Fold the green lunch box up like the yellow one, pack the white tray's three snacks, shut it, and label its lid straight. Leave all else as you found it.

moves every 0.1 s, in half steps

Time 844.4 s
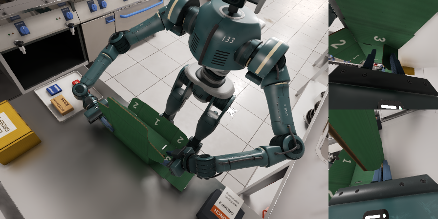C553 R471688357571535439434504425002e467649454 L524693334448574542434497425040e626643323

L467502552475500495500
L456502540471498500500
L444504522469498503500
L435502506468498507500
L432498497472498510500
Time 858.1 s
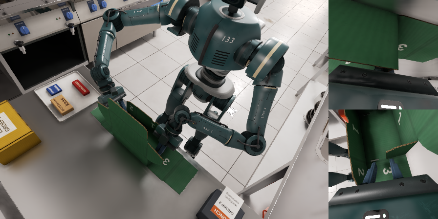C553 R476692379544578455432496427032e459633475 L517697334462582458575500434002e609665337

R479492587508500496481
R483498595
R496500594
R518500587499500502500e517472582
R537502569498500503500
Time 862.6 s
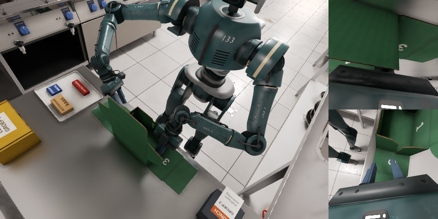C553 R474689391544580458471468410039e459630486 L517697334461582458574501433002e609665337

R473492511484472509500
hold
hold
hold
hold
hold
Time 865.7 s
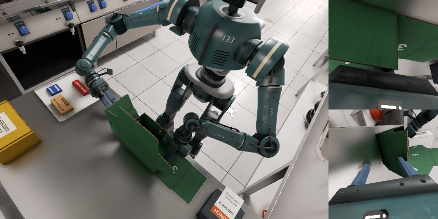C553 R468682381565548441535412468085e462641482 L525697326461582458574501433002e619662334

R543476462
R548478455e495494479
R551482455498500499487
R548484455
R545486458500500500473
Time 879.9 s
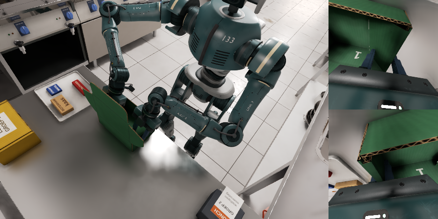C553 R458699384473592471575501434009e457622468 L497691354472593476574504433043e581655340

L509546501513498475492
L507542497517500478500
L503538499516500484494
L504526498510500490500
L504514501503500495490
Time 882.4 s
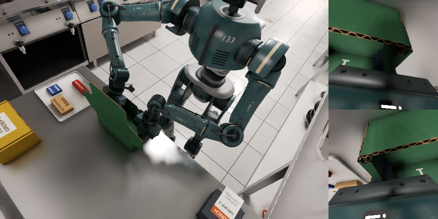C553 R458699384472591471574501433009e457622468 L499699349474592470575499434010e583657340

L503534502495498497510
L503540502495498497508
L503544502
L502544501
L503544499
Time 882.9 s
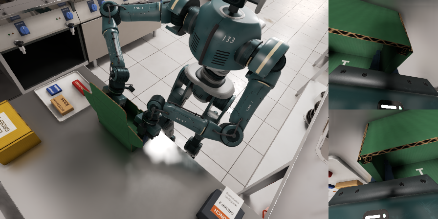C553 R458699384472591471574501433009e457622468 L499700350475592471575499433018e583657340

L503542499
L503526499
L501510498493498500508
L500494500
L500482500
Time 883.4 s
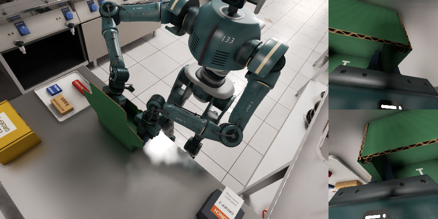C553 R458699383473591470575501434009e457622468 L499699350476592471574498433026e582657340

L501484498
hold
L501500498497498501500
hold
hold
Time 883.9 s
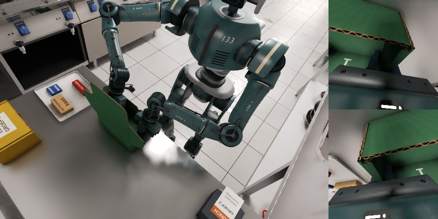C553 R459698383473591470574500433009e457622468 L499697350475591468575497434026e582656340

hold
R500504500500500500517
R503498502 L502494501
R513464513 L510462514
R521426526 L519428525
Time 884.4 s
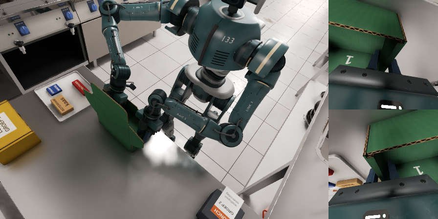C553 R460693385473591470574500433026e456621469 L500692351475591468575497434026e582656340

R515412532503496499500 L528414526502500501500e498474482
R502418533506492499509 L533418515506502502500
R478432529509486497500 L540430498511504502500e526476469
R456446525513480495512 L547442484515504506503e547470457
R431458523517472492500 L555454465520504506500e570474451
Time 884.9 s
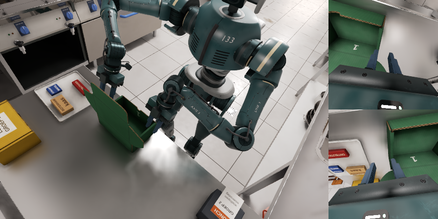C553 R456675393479594474582503443046e456612480 L511673352471593476574506432029e587649332

R415470522522468493515 L560462451524506507500
R405474522522466493500 L565468445528508509500
R403476521522464493515e499482480 L567470442528508509500
R402476523523462494500 L568470440528508509500
R406478523523464494500 L568468440526508511500
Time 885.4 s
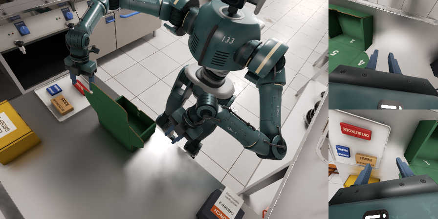C553 R430667399492599490596505473070e456608477 L529664337463593502567528432029e613647324

R442486514515478496500 L568470440526508511500
R479496505 L565470445525506510500
L541480465517504507500
L512494489506502502500
hold
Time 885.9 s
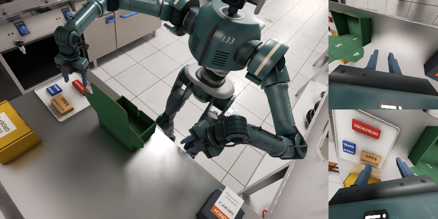C553 R426666400494600494598504479070e456607473 L540659328457589517562542434029e630644324

hold
hold
hold
R499502502 L500500500
hold
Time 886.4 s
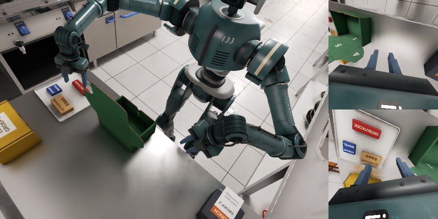C553 R425666400494600494598504479070e456607473 L539659328458589517562542434029e629644324

hold
hold
R501518496503476499505 L540502469500512500500
R503536492504452498510 L575504444500522500500
R507544490504442498500 L561502454500518500500
R504542491506440499506
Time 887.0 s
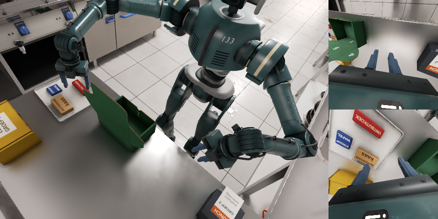C553 R426672399497600495600503507080e456610471 L550659320460589521555542428029e638641325

R500544493506440499500e500514478 L500500500
R503544492506442499505e500512478
R506542492506442499500e501514474
R505540493506446499500e501518477
R501524496503466499500e501510488 Le501496498
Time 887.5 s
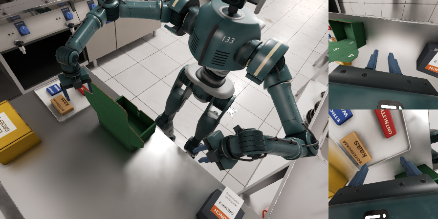C553 R427684397500600500582500557091e456614465 L550659320460589521555542427029e638641325

R500510500500488500500
R500500500
hold
hold
B501496502
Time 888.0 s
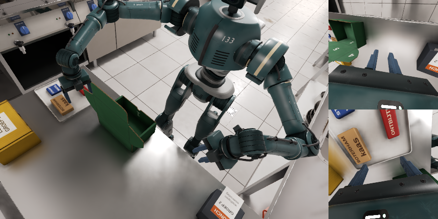C553 R427685397500600500579500562091e456615464 L550659320460589521555542427029e639640324

B502490505
B504483509
B506476512
B507471514
B508468516
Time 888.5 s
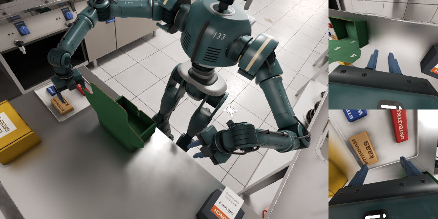C553 R418685396500600500576500565091e447615465 L545659324459589520557542430029e634640331

R500500500 B508466517
B508466517
B507469516
B507472515
B506477512
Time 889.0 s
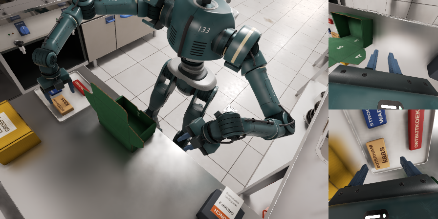C553 R406685395500600500572500569091e430615465 L537659331458589517562542433029e625640343

B504483509
B502490505
hold
hold
hold
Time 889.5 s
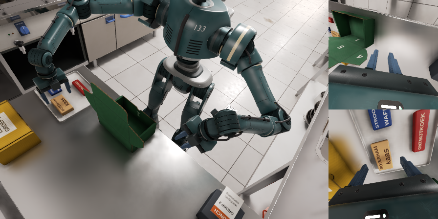C553 R404685394500600500571500570091e426615465 L535659332458589517562542434029e622640346

hold
hold
R500518500500500500497
R498538499500500500496
R498548499
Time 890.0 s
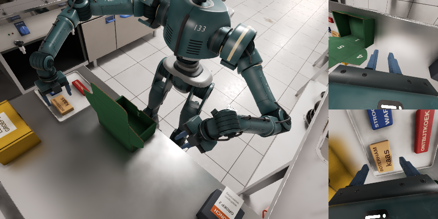C553 R404690394500600500571500570087e426617464 L535659332458589517562542434029e622640346

R498548499500500500497
R500550500
R502548501500500500497
R502530501
R500510500500500500497
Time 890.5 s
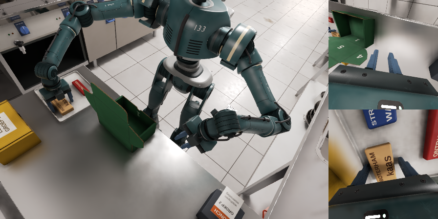C553 R404700394500600500571500570078e427623462 L535659332458589517562542434029e622640346

hold
R500498500500500500497
hold
R500500500500500500497
hold
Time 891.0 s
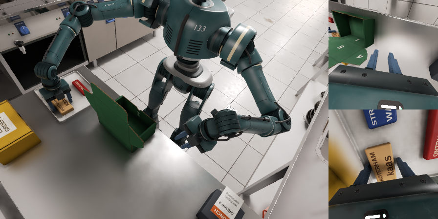C553 R404700394500600500571500570072e427623462 L535659332458589517562542434029e622640346

R500500500500500500497
hold
R500500500500500500497
hold
R500500500500500500497
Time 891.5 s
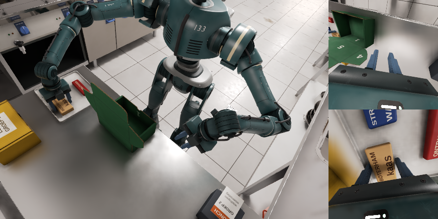C553 R404700394500600500571500570063e427623462 L535659332458589517562542434029e622640346

hold
R499500502500500500497
hold
R500500500500500500497
hold
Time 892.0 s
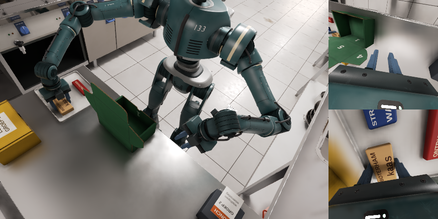C553 R404700394500600500571500570058e427623462 L535659332458589517562542434029e622640346

R500500500500500500497
hold
R500500500
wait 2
R500458500
R504420501500504500500e493454517
R520414502499516502500e491452520
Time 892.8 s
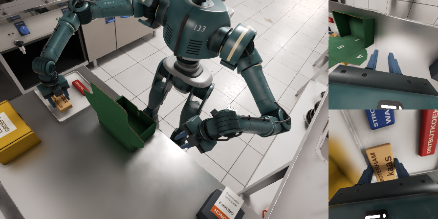C553 R404692394500600500572500569056e426618464 L535659332458589517562542434029e622640346

R542434507500530500500
R558454511501542498500
R567462512501552498500
R579474513501560498500
R583480513501564498500
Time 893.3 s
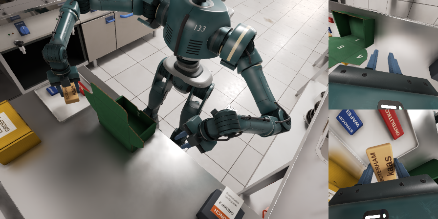C553 R419680397500600500594500535056e425612471 L535659332458589517562542434029e622640346

R585484514501566498500e499484512
R585482514501566498500
R586482513501564498500
R585484510501564498500
R585486503501560498500
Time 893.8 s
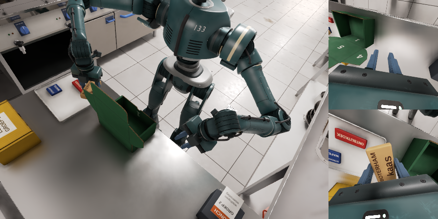C553 R442675400500600500597500477056e424609472 L535659332458589517562542434029e622641346

R584488494501554498500
R580492475500542500500
R577496458500530500500e517494426
R576500443501522498500e523490417
R574504434501516498500
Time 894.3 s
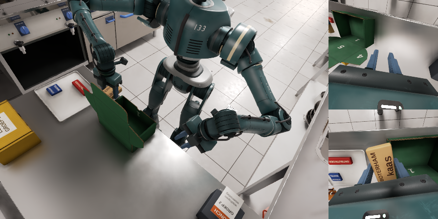C553 R463674392500600500583500445056e428607457 L535659332458589517562542434029e622640346

R573504429501512498500
R575504426498510499500
R574506427498510499500
R573506426500508500500
R571504425500508500500e562506421
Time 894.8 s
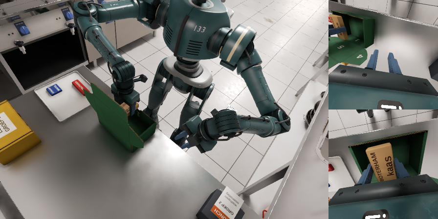C553 R483675373500600501577500437056e441609433 L535659332458589517562542434029e622641346

R569504431500508500500e563502429 Le502496501
R544502457498506499500
R515502486
hold
hold
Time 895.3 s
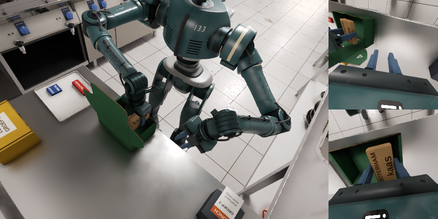C553 R493675363500600500575500433056e449610424 L535659332458589517562542434029e622640346

hold
hold
R496530495
R495560494
R496574492
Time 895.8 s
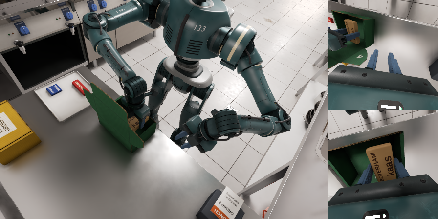C553 R492682362500600500575500433056e450613423 L535659332458589517562542434029e622640346

R496572492
R496564492
R496554495e509522494
R499544497
R500534500
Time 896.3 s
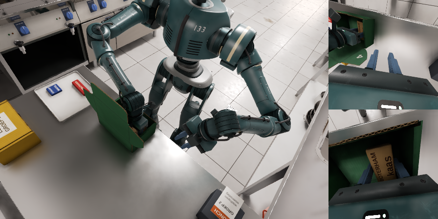C553 R491698361500600500575500434056e452622421 L535659332458589517562542434029e622641346

R500518500
R500506500500500500509
hold
hold
hold
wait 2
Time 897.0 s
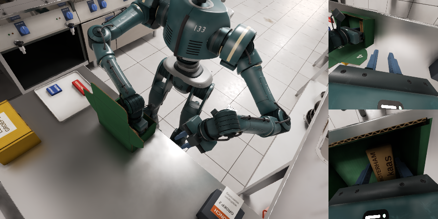C553 R491700361500600500575500434065e453623421 L535659332458589517562542434029e622641346

R501454503
R503410507
R501394513
R495406521500498500500e479444517 Le499500502
R480426530500494500500
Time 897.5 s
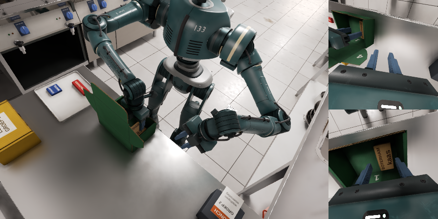C553 R491681363500600500575500434065e449613424 L535659332458589517562542434029e622641346

R465446544502492501500
R449470560502488501500
R437486571500486500503
R427498578500484500500e442494584
R425500582500484500500e448494590
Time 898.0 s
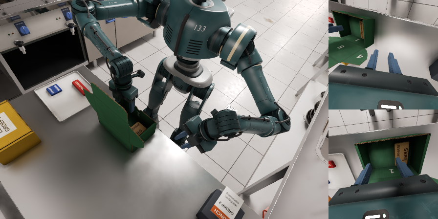C553 R477673380500600500582500443068e435607441 L535659332458589517562542434029e622641346

R425502582500484500500e454498595
R426502580500484500500e462502598
R425502577502480501500e469498602
R426506576502474501500
R428508567502466501500
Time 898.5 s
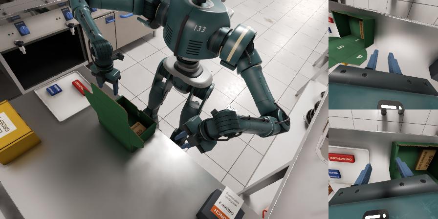C553 R457674401500600499591500459068e425608468 L535659332458589517562542434029e622641346

R427512557500458500500
R429518546500446500500
R431520540502438501500
R432522536501432503500e502504547
R430522535499430502500e503504546
